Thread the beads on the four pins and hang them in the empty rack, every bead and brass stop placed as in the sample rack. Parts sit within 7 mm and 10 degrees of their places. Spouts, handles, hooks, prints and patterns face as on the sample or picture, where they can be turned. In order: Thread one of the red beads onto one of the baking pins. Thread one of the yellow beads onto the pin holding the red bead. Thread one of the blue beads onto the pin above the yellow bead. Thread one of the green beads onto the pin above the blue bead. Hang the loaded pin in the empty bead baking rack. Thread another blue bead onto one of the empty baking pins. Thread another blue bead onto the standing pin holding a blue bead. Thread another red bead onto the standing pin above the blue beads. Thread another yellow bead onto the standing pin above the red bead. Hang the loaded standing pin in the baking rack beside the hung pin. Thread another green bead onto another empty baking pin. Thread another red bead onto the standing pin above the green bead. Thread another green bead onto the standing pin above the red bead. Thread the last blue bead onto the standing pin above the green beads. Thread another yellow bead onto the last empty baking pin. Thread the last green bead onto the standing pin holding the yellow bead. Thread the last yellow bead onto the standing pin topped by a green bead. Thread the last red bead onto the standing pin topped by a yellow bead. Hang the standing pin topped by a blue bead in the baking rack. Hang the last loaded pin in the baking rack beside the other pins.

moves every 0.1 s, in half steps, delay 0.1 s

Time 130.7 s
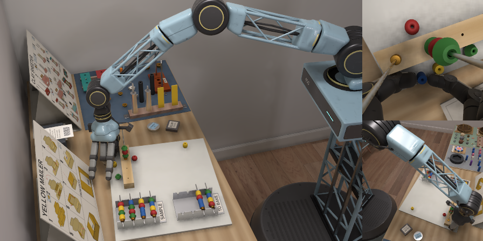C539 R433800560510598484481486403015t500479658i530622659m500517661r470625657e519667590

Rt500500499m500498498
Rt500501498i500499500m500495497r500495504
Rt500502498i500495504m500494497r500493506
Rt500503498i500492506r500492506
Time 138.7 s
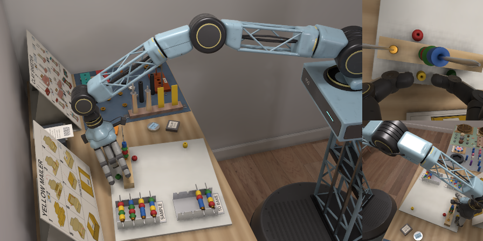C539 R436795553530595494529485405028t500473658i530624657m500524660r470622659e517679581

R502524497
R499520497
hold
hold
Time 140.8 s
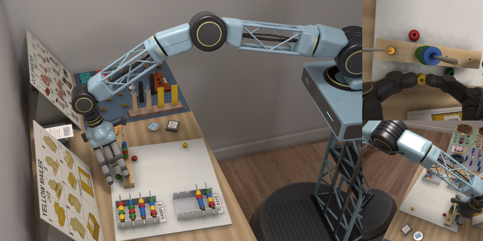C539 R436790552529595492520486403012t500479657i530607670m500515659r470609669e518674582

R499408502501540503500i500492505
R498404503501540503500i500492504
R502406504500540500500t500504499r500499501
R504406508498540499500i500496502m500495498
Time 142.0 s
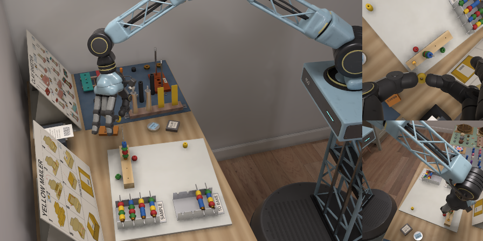C539 R442757568516595474450485415011t500480658i530594676m500515660r470601674e532637599

hold
hold
hold
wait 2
R504510498
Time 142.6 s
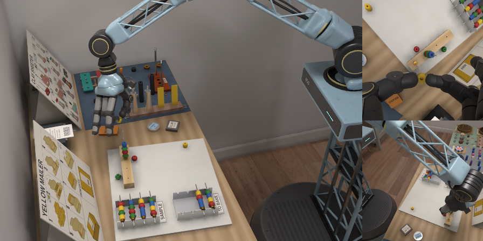C539 R442758568516595474449485415011t500480658i530594676m500515660r470601674e532637600

R508522496
R511528495e493508493
R507526497
R504524498
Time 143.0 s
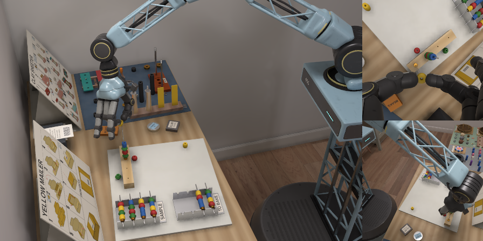C539 R444763568516595474449485415011t500480658i530594676m500515660r470601674e532638599

R500524500
R500534500
R500546500
R502564501
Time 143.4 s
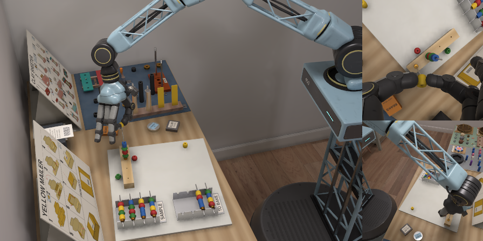C539 R444769567516595474449485415010t500481657i530594676m500514659r470601674e530642599

R499576502
R499576502i500501500r500507496
R501574498500500500500i500505498m500501501r500509494
R500562500t500500501i500509496r500511493
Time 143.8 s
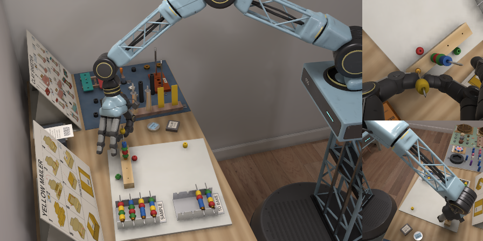C539 R444784568516595474449485415004t500483656i530596675m500510658r470604673e526651599

R500548500i500510495r500506496
R500524500t500497501i500511494m500504501r500505496
R500508500t500492501i500514491m500510501r500512491
Rt500489501i500516489m500514501r500512491
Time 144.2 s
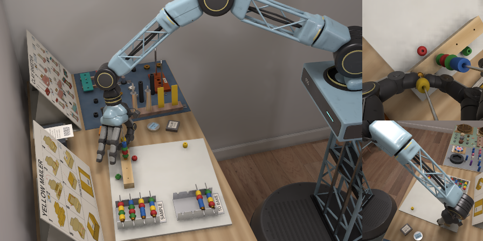C539 R444790568516595474449485415011t500481658i530609668m500515659r470610669e524655599

Ri500513490
Ri500509493
Ri500506496r500505495
Rr500505495
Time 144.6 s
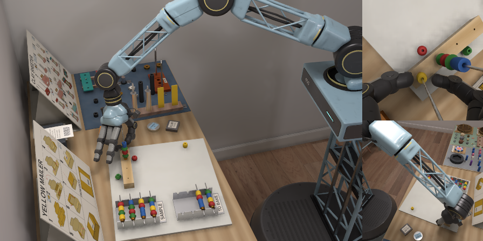C539 R444790568516595474449485415030t500472658i530624657m500526660r470620661e524655599

Rt500499500
Rr500503497
hold
Rr500503497
Rr500506495
hold
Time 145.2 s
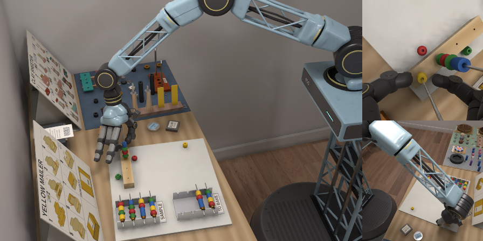C539 R444790568516595474449485415031t500471658i530624658m500526660r470618663e524655599

Rr500505496
Rr500503497
R500492500
R500476500
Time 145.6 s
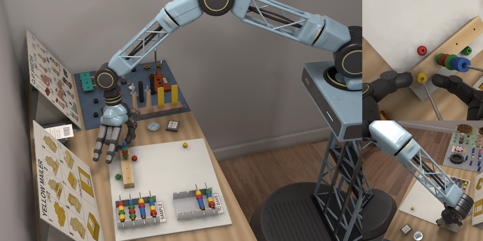C539 R444790568516595474449485415031t500471658i530624658m500526660r470624658e524655599

R500454500500494500500
R502430501500484500500
R503410499499476502500
R500394500499470502500
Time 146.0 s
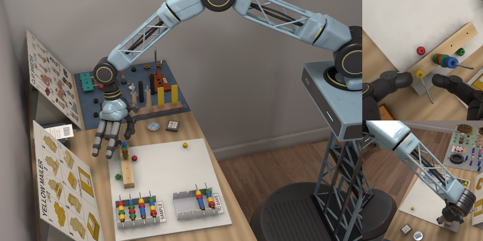C539 R444780568518595475455485412031t500471658i530624658m500526660r470625657e527647599

R500390493499468502500
R496394481500468500500
R496414459500468500500
R492442432498470499500
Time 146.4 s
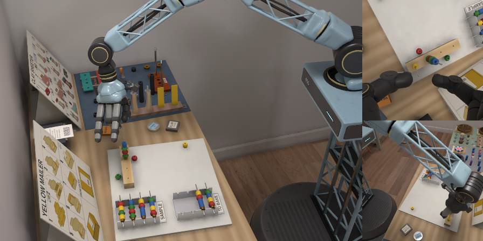C539 R444759566521595478475484404031t500471658i530624658m500526660r470625657e531639597

R490484414498470499500
R489526408498468499500
R492562415498468499500
R492586430497468498500
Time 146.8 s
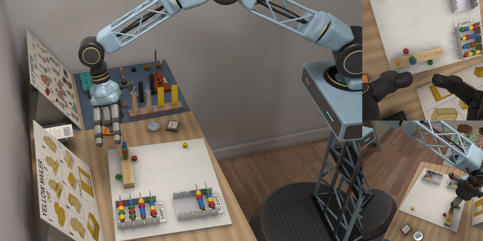C539 R442757549525595482497482402031t500471658i530624658m500526660r470625657e526647587

R494600448496470499500
R496608463497474501500
R498606477499482502500
R498604484
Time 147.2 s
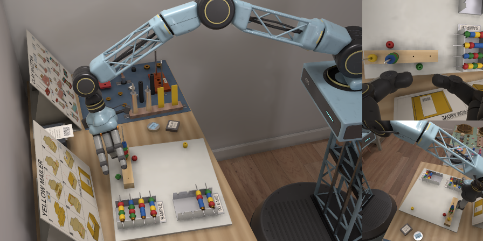C539 R441774540529594485515480403031t500471658i530624658m500526660r470625657e521661581

R498588492499498502500
R499566497
R500536500
R500514500
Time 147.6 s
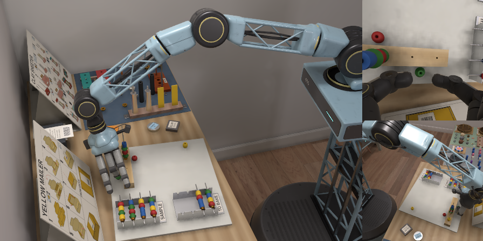C539 R441793538530594486518480404031t500471658i530624658m500526660r470625657e518675579

hold
R500500500
hold
R502502501
R501510498
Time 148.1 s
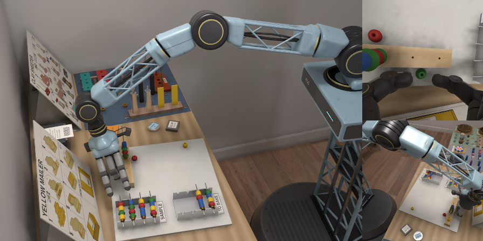C539 R441794538529595486518480404031t500471658i530624658m500526660r470625657e518675579

R501520496
R501524496
R501522498
hold
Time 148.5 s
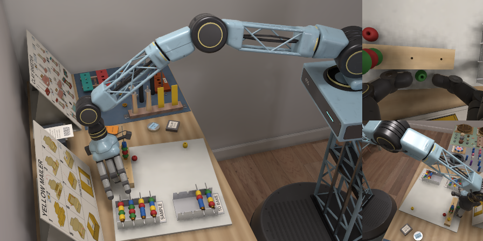C539 R441798537529595486518480404031t500471658i530624658m500526660r470625657e517677578

R500504500
hold
Rt500504500m500497500
Rt500507500m500493500
Rt500510500m500490500
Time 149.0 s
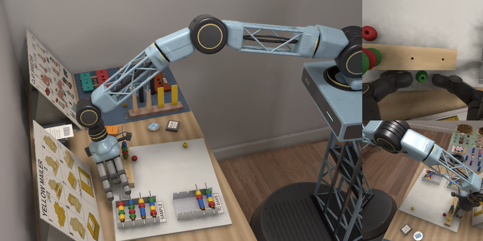C539 R441799537529595486518480404028t500473658i530624658m500525660r470625657e517678578

Rt500500499m500499499r500499501
Rt500501499i500498502m500497498r500495504
Rt500499500i500501499m500498500r500500501
Rt500503500m500496501r500501499
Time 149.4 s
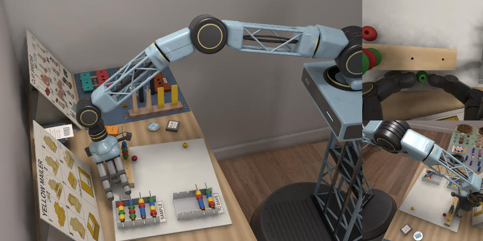C539 R441799537529595486518480404018t500477657i530623659m500519659r470622659e517678578

Rt500504500m500497501
Rt500505500
Rt500499500
Rt500501499i500500499m500496498r500499501
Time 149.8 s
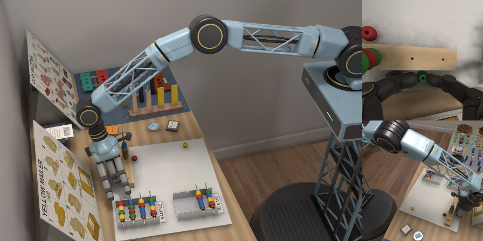C539 R441799537529595486518480404013t500480658i530623658m500517660r470624657e517678578

Rt500502498i500496503m500494497r500493506
R500494500i500492506
R500484500t500504498i500493506m500494497r500492506
R500464500500506500500i500495503m500494498r500492506
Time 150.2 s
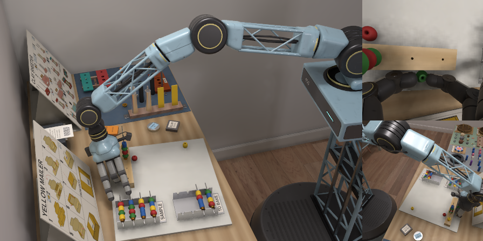C539 R441799537529595486518480404013t500479658i530615665m500515660r470619662e517678578

R500444500500514500500i500498501r500492506
R499420502502522501500i500497502r500492505
R501402503502528501500i500493504r500492505
R501388503501532503500i500494504r500492505
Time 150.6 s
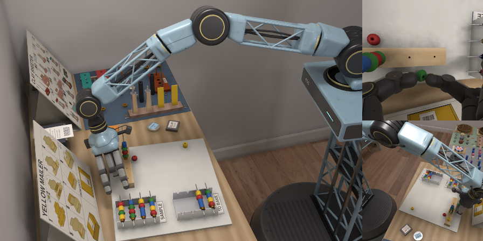C539 R441786537527595484508481402012t500479658i530609670m500515660r470608669e520664580

R500384507499534502500r500492505
R501390520500534500500i500497502r500492504
R502402544499532497500i500499500r500495502
R504420570498532499500
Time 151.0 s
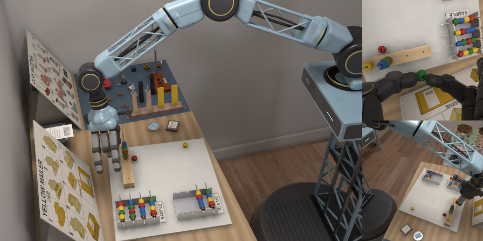C539 R441764540521595479485481403012t500479658i530603673m500515660r470599675e527646586

R506444593498534499500i500499500r500497501
R508470604498534499500i500497502
R508496604497532498500i500496502
R506512588497526498500
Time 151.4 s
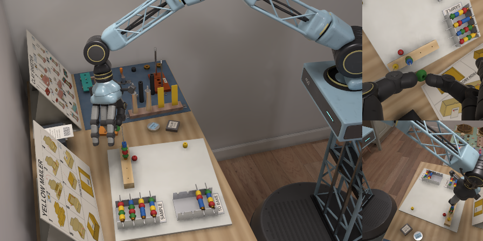C539 R442754558516595473463480409012t500479658i530601674m500515660r470595676e533636598

R504520563499518497500
R502516533501510498500i500498500
hold
R501502503i500497501
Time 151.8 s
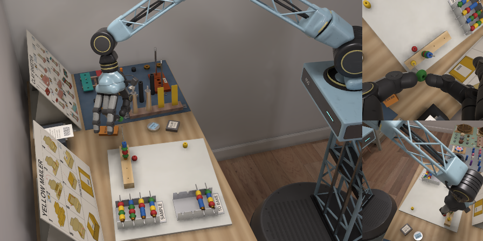C539 R442757569514595471452480414012t500479658i530597675m500515660r470595676e533636602

R500500500500500500500
hold
hold
hold
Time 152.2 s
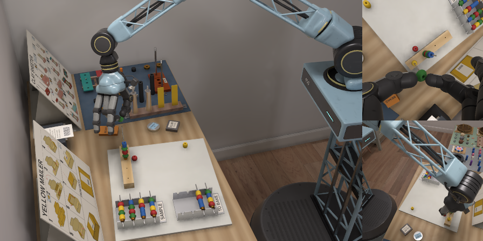C539 R442758569514595471452480414012t500479658i530595676m500515660r470595676e533636602

R500502500497500498500
R500506500493500496500
R502510501489500495500
R502510501489500495500
R502510501490500493500
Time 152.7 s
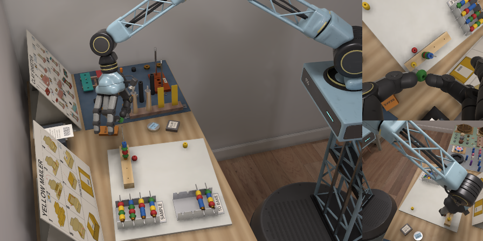C539 R443759569516593466452477415012t500479658i530595676m500515660r470595676e532640606

R501510498490500493500
R501514498490500493500
R502516501492500494500
R499518502495500497500
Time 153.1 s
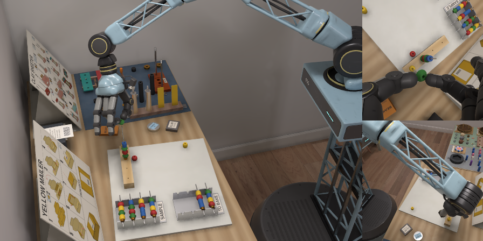C539 R443761568520589460451474417012t500479658i530595676m500515660r470595676e530645608

R500522500
R500524500
R500528500
R501544498
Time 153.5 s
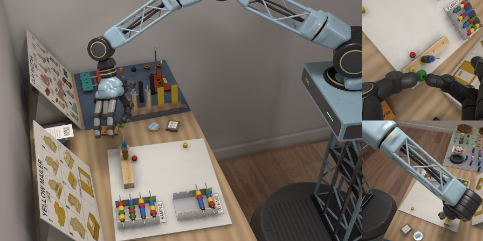C539 R443765569521588459450473417012t500479658i530595676m500515660r470595676e528648609

R501560498
R502572501
R500570500
R500560500
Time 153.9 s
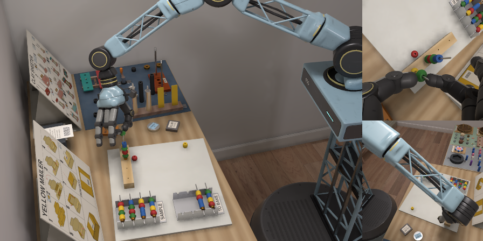C539 R443775568522588458450473417012t500479658i530595676m500515660r470595676e526654609

R501546498t500503498m500496498
R502524501t500501499m500499499
Rt500499500m500501500
hold
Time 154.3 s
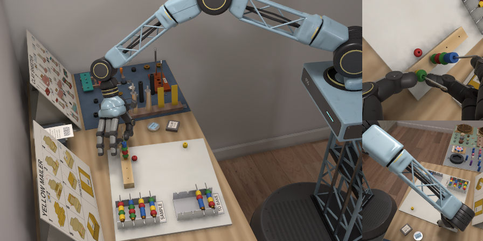C539 R443785568522588458450473417012t500479658i530594676m500515660r470595676e524660609

Rt500498500m500501500
Rt500498500i500506497m500503500r500505497
Rt500495500i500516491m500507500r500516492
Rt500494500i500517491m500508500r500517491
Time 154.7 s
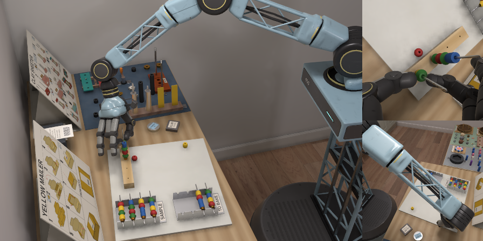C539 R443785568521588459450473417016t500477658i530598675m500517660r470598674e524660609

Rt500496500i500516490r500516490
Ri500514490r500514490
Ri500512491r500511491
Rm500501500r500508494
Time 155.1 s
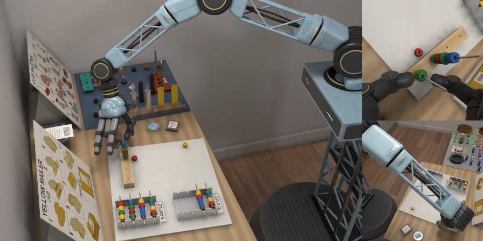C539 R443785568521588459450473417028t500473658i530618662m500524660r470619662e524660609

Ri500504497
Rt500501500
Rr500501499
Ri500501499
hold
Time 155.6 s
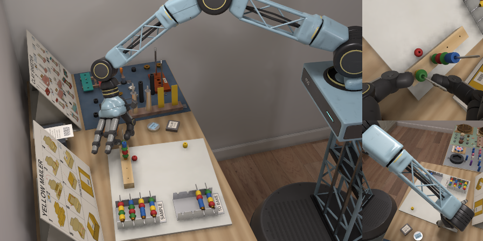C539 R443785568521588459450473417028t500473658i530623659m500525660r470624657e524660609

Ri500502498
R500492500
R500476500
R500452500
R500426500
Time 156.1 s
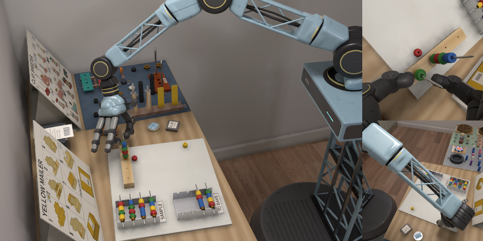C539 R443781568521588459450473417028t500473658i530623659m500525660r470624657e525657609

R503410499
R509408501i500503497
R528426504
R554456509
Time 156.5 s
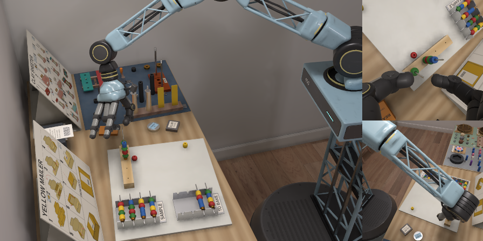C539 R445764569521589459450473417028t500473658i530623659m500525660r470624657e530645610

R579488514503500499500e541428511
R596512518508498503500
R605528519514498504500
R608540519518498505500
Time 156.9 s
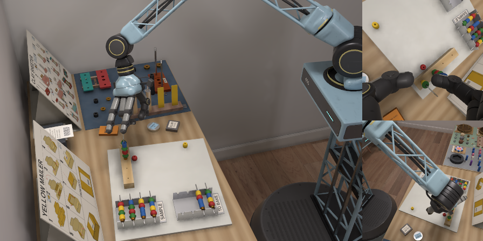C539 R463765572519591463451476416028t500473658i530622659m500525660r470624657e539630611

R605548519518498505500
R602556517518498505500
R598560519520498506500
R594564517520498506500
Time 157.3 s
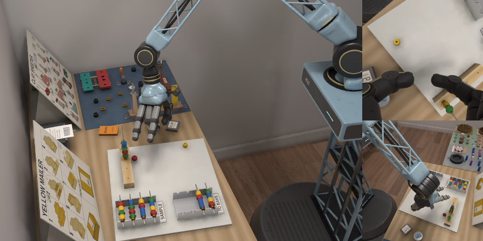C539 R481774576516595473453484413028t500473658i530622659m500525660r470624657e544622609

R587570514520498506500
R575576514518498505500
R557570509517498504500
R536556504512498503500
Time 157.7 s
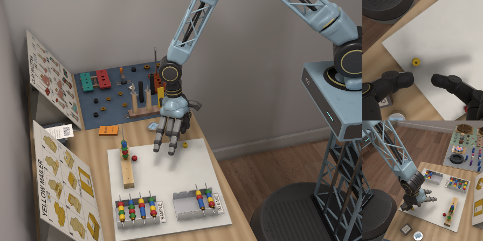C539 R499791579512598487454494411028t500473658i530622659m500525660r470624657e544620601

R515534503508498503500
R505516503
hold
hold
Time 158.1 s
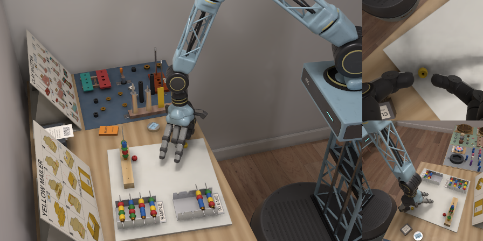C539 R501795580511599490455496411028t500473658i530622659m500525660r470624657e542622597

hold
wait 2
R499500497
hold
hold
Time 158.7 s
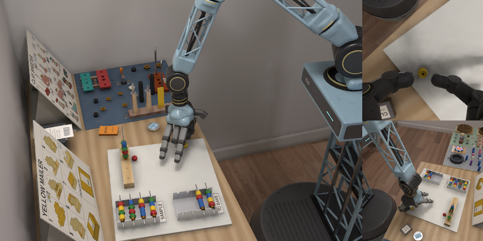C539 R501795579511599490455496411028t500473658i530622659m500525660r470624657e542622597

hold
R501512498
R502522497
R502526497
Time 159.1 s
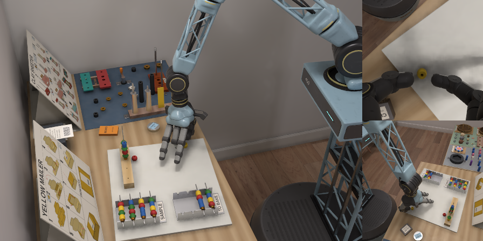C539 R501797579511599490455496411028t500473658i530622659m500525660r470624657e541624597

R501520498
hold
R500504500
hold
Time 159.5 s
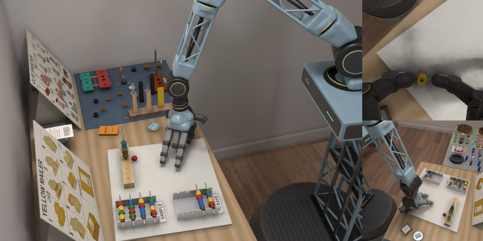C539 R501800579511599490455496411028t500473658i530622659m500525660r470624657e539626597

Rt500503500i500502498m500497500
Rt500507500m500493500
Rt500505500m500495500
Ri500503497m500495500
Rt500503500m500495500
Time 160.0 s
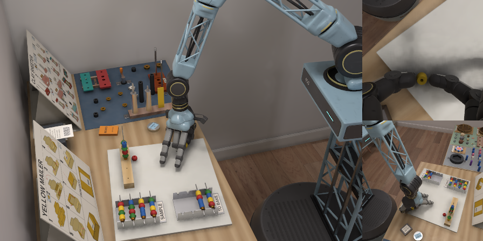C539 R501800579511599490455496411018t500478658i530621660m500519660r470624657e539626597

hold
Rt500499499m500499499
Rt500500499i500502498m500497498r500497503
Rt500502498i500497502m500495497r500493506
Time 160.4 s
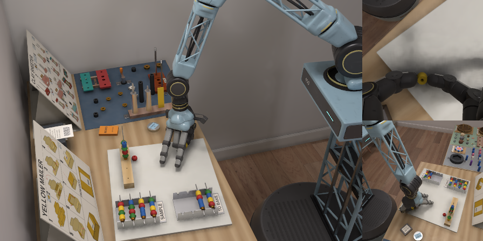C539 R501800579511599490455496411015t500478658i530621661m500517660r470624657e539626597

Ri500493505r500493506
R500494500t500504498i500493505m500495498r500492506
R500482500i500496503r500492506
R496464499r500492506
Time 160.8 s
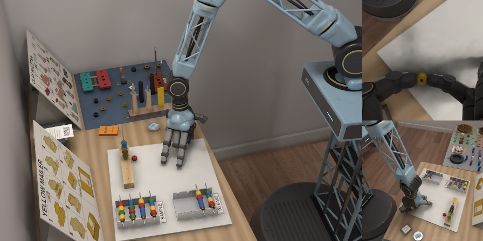C539 R501799579511599490455496411013t500479657i530608671m500516659r470615665e540625597

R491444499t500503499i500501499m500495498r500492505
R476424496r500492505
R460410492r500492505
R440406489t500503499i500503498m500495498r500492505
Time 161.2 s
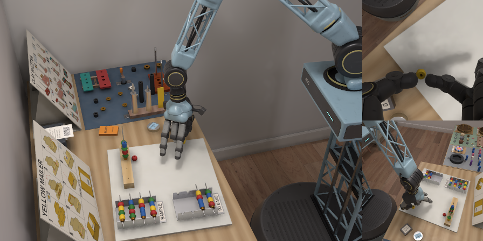C539 R497785578511599490455496411008t500481657i530604673m500512658r470605672e546616596

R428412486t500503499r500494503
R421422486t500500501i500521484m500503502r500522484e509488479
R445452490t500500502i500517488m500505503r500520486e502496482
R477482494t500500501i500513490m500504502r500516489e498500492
